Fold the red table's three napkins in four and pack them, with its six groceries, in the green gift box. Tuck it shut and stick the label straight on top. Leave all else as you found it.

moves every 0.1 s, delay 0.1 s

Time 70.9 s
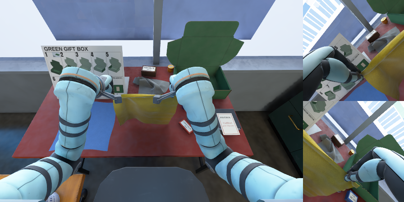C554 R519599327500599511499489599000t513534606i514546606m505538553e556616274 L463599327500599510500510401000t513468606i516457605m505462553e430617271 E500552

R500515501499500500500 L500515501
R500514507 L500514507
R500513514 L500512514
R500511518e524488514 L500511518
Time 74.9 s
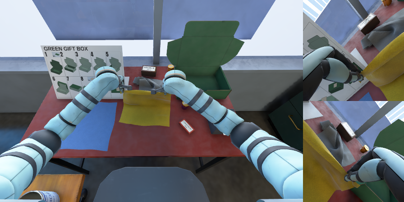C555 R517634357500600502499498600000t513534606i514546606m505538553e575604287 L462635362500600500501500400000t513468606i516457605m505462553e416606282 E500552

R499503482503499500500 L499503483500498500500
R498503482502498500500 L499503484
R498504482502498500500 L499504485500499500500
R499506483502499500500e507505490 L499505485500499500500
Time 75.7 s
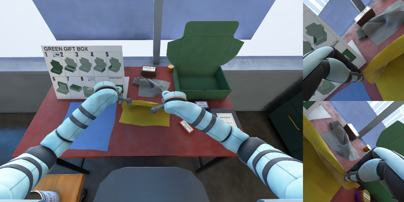C554 R516640343500600510495490599000t513534606i514546606m505538553e580611278 L461641349500600500505500400000t513468606i516457605m505462553e413612272 E500552

R499511485502499501500 L499511488499499500500
R500512486502499501500 L499511488
R500512487502499500500 L500511489500499500500
R500511488502499500500 L500511490
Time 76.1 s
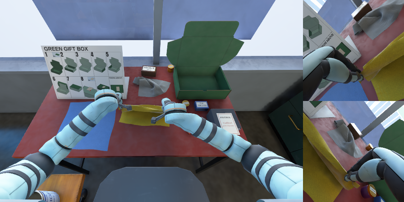C554 R516646337499599513493487599000t513534606i514546606m505538553e582613272 L460646344500600500506500400000t513468606i516457605m505462553e412614267 E500552

R500512489502499500500 L500512491500499500500
R499513490502499500500 L500512492500499500500
R499514490503499500500 L500513492
R500514491 L500513492500499500500
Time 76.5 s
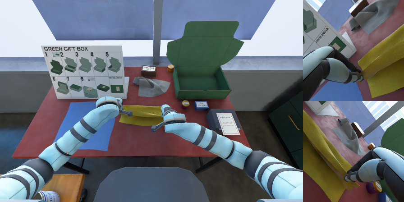C554 R515652333499599516492484598000t513534606i514546606m505538553e584615268 L460652341500600500508500400000t513468606i516457605m505462553e412616263 E500552

R501515492502500501500e504501495 L499513493
R500515492503500501500e504500496 L500514493
R500512494e502501496 L500511495
R501508496501499500500 L500507497
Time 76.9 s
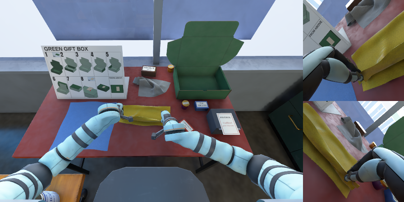C554 R515658330498598520492480598000t513534606i514546606m505538553e585616265 L460658338500600500509500400000t513468606i516457605m505462553e412617260 E500552

R500504498 L500504498
hold
hold
L500498499
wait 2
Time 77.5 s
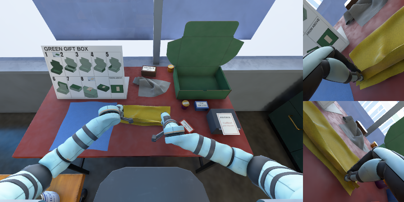C554 R515661330498598520491479597000t513534606i514546606m505538553e585616265 L460661338500600500509500400000t513468606i516457605m505462553e412617259 E500552

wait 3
R500494500 L500495499
R501488500500501500500 L500490499e497498503
R501482501 L500485499
R500478502499501500500 L501482500500501500500
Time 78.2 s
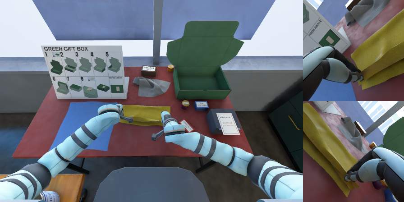C554 R515657330498598520492480598000t513534606i514546606m505538553e585616265 L460658338500600500509500400000t513468606i516457605m505462553e411617260 E500552

R500478502 L501480500
R501479503499501499500 L500481500500501500500
R501479504499501499500 L501482501
R500480505499502500500e497497507 L501483501501501500500
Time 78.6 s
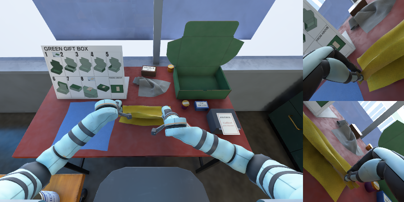C554 R516648331499598519493481598000t513534606i514546606m505538553e585616266 L460650338500600500507500400000t513468606i516457605m505462553e411617261 E500552

R500482505 L501483501501502500500
R501483506500501500500 L500483502501502500500
R501483509500502500500 L500483505502501500500
R501482512 L501482509502501500500
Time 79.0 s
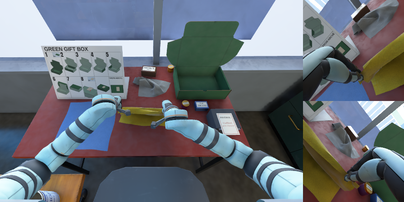C554 R516642334499598518494482598000t513534606i514546606m505538553e583615269 L460644339500600501505501400000t513468606i516457605m505462553e411616263 E500552

R501483514500502500500 L502482512503502500500
R501484516 L501483514503502500500
R501486517500502500500 L501485516503502500500
R501488518e496492515 L502488517503501500500e500492516
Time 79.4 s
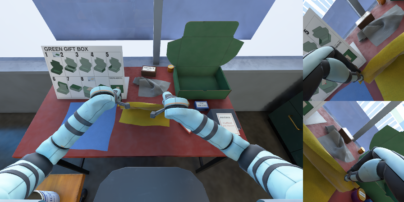C554 R516635340499598517497483598000t513534606i514546606m505538553e580614273 L461637345500600505503505400000t513468606i516457605m505462553e411614267 E500552

R502492518501501500500e498491515 L501491517503501501500
R502494518501501500500e498492513 L501495517504501501500
R501496518502501500500 L502497517505501500500
R501498518503500500500 L502498517505501499500
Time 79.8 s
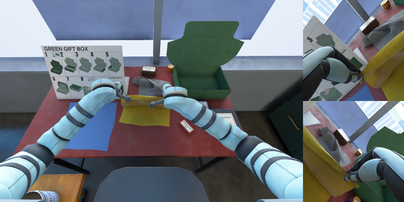C555 R517632350500598518499482598000t513534606i514546606m505538553e579610279 L461634354500599510501510401000t513468606i516457605m505462553e411610273 E500552

R501498519503500500500 L501498518505500500500
R502499519502500500500 L501499519505500500500
R502499520502500500500 L502499519506500500500
R502498519503500500500 L502499519506500500500
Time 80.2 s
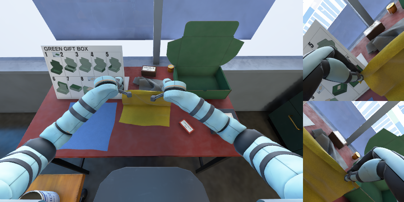C555 R517632358500598521499479598000t513534606i514546606m505538553e578607283 L462634362500599516500516401000t513468606i516457605m505462553e413609277 E500552

R501498518503500500500 L502500518505500500500
R501499517503500500500e498490511 L502500517505500500500
R501500517503500500500 L501502516506500500500
R501502516503500500500 L501504515506500500500
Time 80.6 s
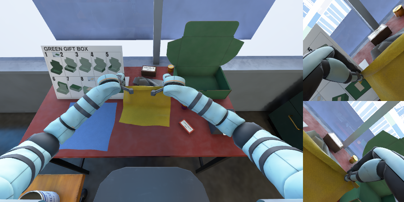C555 R518632367500597525500475597000t513534606i514546606m505538553e577604287 L462634371500597525500525403000t513468606i516457605m505462553e415607280 E500552

R501506515 L501508515505500500500
R501508515503500500500 L501510515505500500500
R501510515503500501500 L501512514505500500500
R501511514503500501500 L501514512505500500500
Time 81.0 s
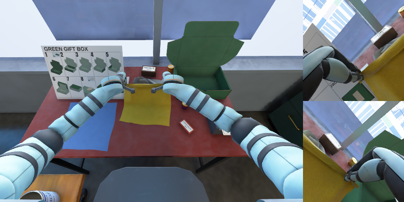C555 R518635375500596529500471596000t513534606i514546606m505538553e575601290 L463639379500595532500532405000t513468606i516457605m505462553e418606283 E500552

R501509510 L501512509505500500500
R501505506502500500500 L501508506
R501502503 L500503503502500500500
hold
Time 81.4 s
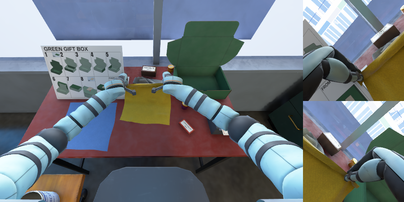C555 R518639379500595531500469595000t513534606i514546606m505538553e573601291 L463644383500593537500537407000t513468606i516457605m505462553e421606284 E500552

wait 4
L499499500
hold
hold
L500498499
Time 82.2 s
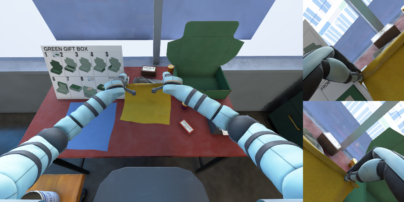C555 R518640380500595531500469595000t513534606i514546606m505538553e572601292 L463644383500593538500538407000t513468606i516457605m505462553e421606284 E500552

hold
R500498497499500500500 L500498497499500500500
R500497493498500500500 L500498494498500500500
R499497489498500500500 L499498491496500500500e495498500
R499497485497500500500 L499497487495500500500e493498500
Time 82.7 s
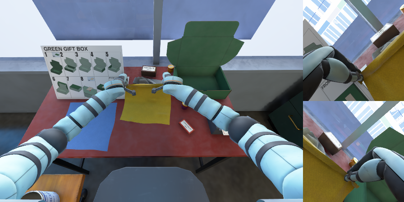C555 R518639378500596530500470596000t513534606i514546606m505538553e573601291 L463644382500593536500536407000t513468606i516457605m505462553e420606283 E500552

R499496483496500500500 L499497485494500500500
R500496482496499500500 L499497485494499500500
R500496482496499500500e506501497 L499497485494499500500
R499496483496499500500 L500497485494499500500
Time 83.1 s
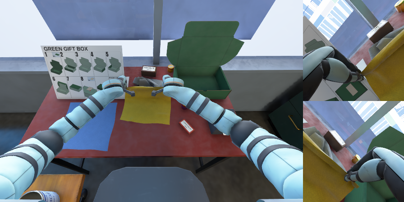C555 R518638371499597524499476597000t513534606i514546606m505538553e575603288 L462644376500596527501527404000t513468606i516457605m505462553e418606282 E500552

R499497483496499500500 L499497486495499500500
R500497482496499500500 L499498486495499500500
R499496482496499499500 L499498486495499500500
R499497482496499499500 L500498486495499500500
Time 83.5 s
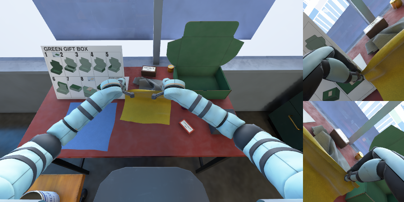C555 R517638363499598518497482598000t513534606i514546606m505538553e577605286 L462643369500598519502519402000t513468606i516457605m505462553e416608280 E500552

R499498483496499500500 L500498486495499500500
R500500483497499500500 L499499486496499500500
R500502482497499500500 L499500486496498500500
R499503482498499500500 L499502486497498500500
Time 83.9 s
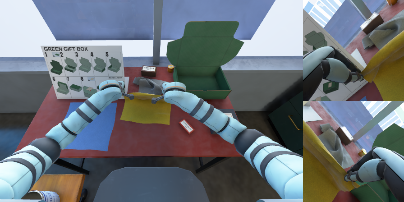C554 R517638356500599513496487599000t513534606i514546606m505538553e578607283 L461644363499599513504513401000t513468606i516457605m505462553e416609277 E500552

R499504483498499500500 L499503486497499500500
R499506483498499500500e505503494 L499504487497499500500
R499508483498499500500 L499505487497499500500
R499508484498499500500 L499506488497499500500
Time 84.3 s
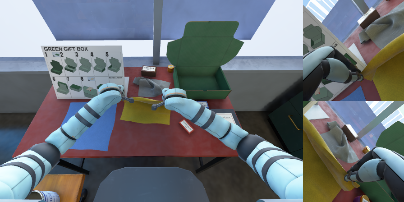C554 R517641348499599510494490599000t513534606i514546606m505538553e580609279 L461646358499600508506508401000t513468606i516457605m505462553e415612274 E500552

R500508485498499500500 L499506488497499500500
R500508486498499500500 L500506489497499500500e497502496
R499509488498499500500 L500506490497499500500
R499510489499499500500 L499507490
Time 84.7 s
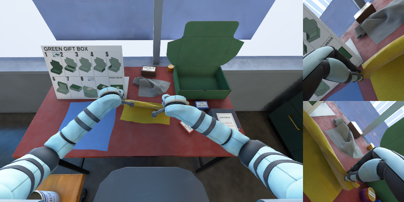C554 R516645342499600507493493599000t513534606i514546606m505538553e581612276 L461649353499600504508504400000t513468606i516457605m505462553e415613271 E500552

R500511489500499500500 L499508490499499499500
R500512489500499500500 L500509491
R500513490500499500500 L500509491499499500500
R500514491500499500500 L500510491
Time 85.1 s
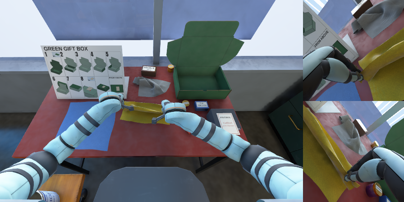C554 R516650338499600507491493599000t513534606i514546606m505538553e582613272 L461653349500600502509502400000t513468606i516457605m505462553e414615268 E500552

R500515491500499500500 L500511492499499500500
R500516492500499500500e503501496 L500512493499499500500
R500515494500499500500e502500498 L499511494
R500511495e501500498 L499508495
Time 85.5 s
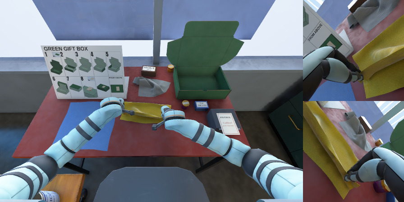C554 R516658334499600507490493599000t513534606i514546606m505538553e583615270 L460659346500600500510500401000t513468606i516457605m505462553e415616265 E500552

R500506496 L500504497500499500500
R500502498
L500499499
hold
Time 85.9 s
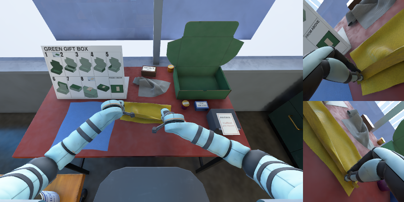C554 R516661334499600507489493599000t513534606i514546606m505538553e583615269 L460661345500600500511500401000t513468606i516457605m505462553e415617264 E500552

hold
R500499498 L500499497
R501499496 L500499494
R501500494 L500499493
R500500494 L500500494
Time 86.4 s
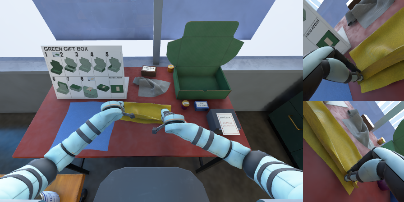C554 R516661333499600507489493599000t513534606i514546606m505538553e583615268 L460661344500600500511500401000t513468606i516457605m505462553e414617263 E500552

hold
L500499498
hold
hold
Ri503484494
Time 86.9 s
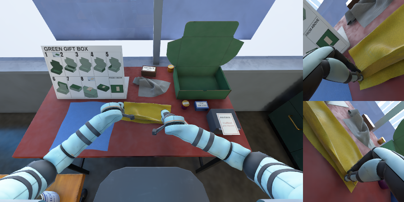C554 R516662332499600507489493599000t513534606i514546606m505538553e583616268 L460661342500600500511500401000t513468606i516457605m505462553e414617262 E500552

Rt501509497i502491497m500500502 Lt500490496i500507497m500501502
Rt500495499i500506500m500500505 L500499500t500504499i498491501m500500505
Rt500485499i499515500m500499509 Lt499514499i497480501m500502507
Rt500482498i499518499m500499507 Lt500514498i498482499m500501507
Rt500485499i499513499m500498504 Li498484498m500500505
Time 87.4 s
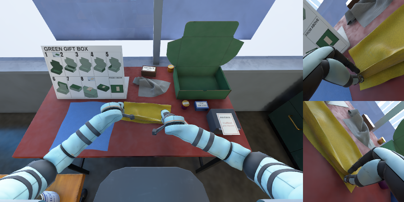C554 R516661332499600507489493599005t513527605i513553606m505537559e583616268 L460662343500600500511500401006t513474605i514448607m505464558e414617262 E500552

Rt500493499m500500502 Lt500506499i499493498m500500502
Ri500501500 Lt500502500m500500502
Lm500500501
hold
Ri500499500
R500499500 L501498500
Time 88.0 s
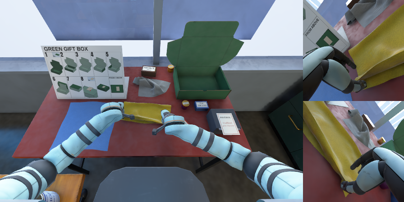C554 R516661332499600507489493599020t513517604i513562606m505537562e583616268 L460662343500600500511500401020t513483604i512438605m505464562e414617262 E500552

L501498501
R500499500 L500499501
R500498501 L500499501
L500499501
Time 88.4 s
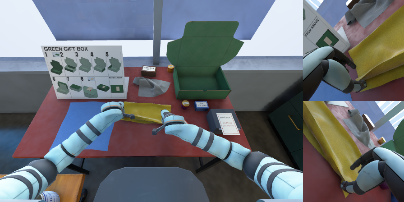C554 R516662332499600507489493599020t513517604i513562605m505537562e583616268 L460662343500600500511500401020t513483604i512438605m505464562e414617263 E500552

R500499500 L500499501
L500499501
R500499500
hold
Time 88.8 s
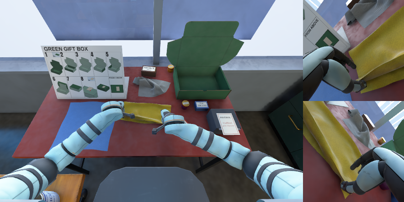C554 R516662332499600507489493599020t513517604i513562605m505537562e583615268 L460662344500600500511500401020t513483604i512438605m505464562e415617263 E500552

hold
L500498499
hold
R501498499 L500498499
R501493499 L500493499
R501488499 L500488499
